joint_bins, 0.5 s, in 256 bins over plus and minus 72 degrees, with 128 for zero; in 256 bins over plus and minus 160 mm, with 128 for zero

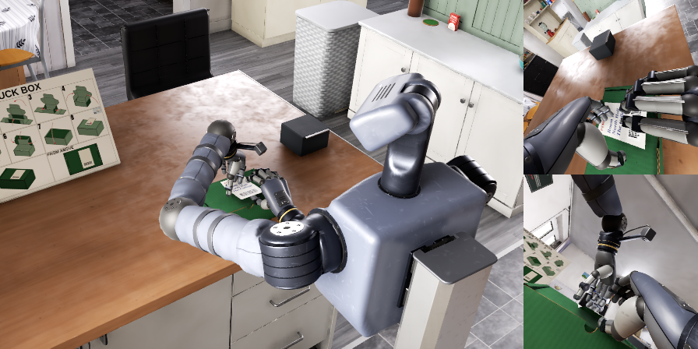R joints 13 12 -49 100 -82 -48 90, 576 -26 1056, 92 2 -39, 39 1 92, 35, tips 15 18 124, 21 68 125, 4 68 125, -13 68 121, -27 71 110. L joints 69 15 -67 70 65 -69 0, 629 2 1040, -8 10 -99, -65 75 13, 66, tips 15 -6 124, 21 -87 125, 4 -87 125, -12 -87 121, -28 -90 109. Torso joints 818. Base. Camera -650 804 2129, 67 -47 -57, -54 -84 6

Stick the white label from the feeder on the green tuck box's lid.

128 128 128 128 128 128 128 90 128 132 128 128 128 128 128 128 128 128 128 128 128 128 128 128 128 128 128 128 128 128 183 128 128 128 128 128 128 128 127 128 128 128 128 128 128 128 128 128 128 128
